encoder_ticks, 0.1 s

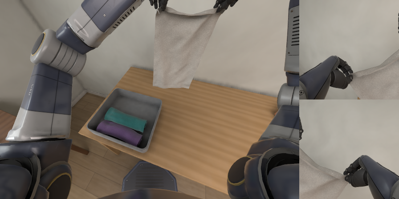R joints 46 96 -38 83 56 -76 27, 623 -266 1344, 58 10 -81, 81 -2 58, 0, tips 14 40 125, 25 51 126, 4 52 126, -13 47 122, -28 49 110. L joints 2 111 -62 69 36 -84 59, 623 -52 1343, 58 -10 -81, -81 0 -58, 0, tips 16 -44 122, 22 -59 125, 4 -57 125, -12 -52 121, -27 -54 109. Torso joints 569. Base. Head 0 52. Camera 112 1 1423, 62 0 -79, 0 -100 0
2573,3146,1618,2993,2680,1182,2359,0,14,40,125,25,51,126,4,52,126,-13,47,122,-28,49,110,2067,3310,1340,2833,2462,1093,2715,0,16,-44,122,22,-59,125,4,-57,125,-12,-52,121,-27,-54,109,569,0,0,2048,2047,2636

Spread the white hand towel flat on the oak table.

2574,3146,1618,2993,2680,1182,2360,0,18,70,111,19,35,118,5,42,121,-13,47,122,-28,49,110,2068,3310,1340,2834,2462,1092,2716,0,18,-64,112,20,-43,119,5,-49,122,-12,-52,121,-27,-54,109,569,-29,-52,2016,2048,2636
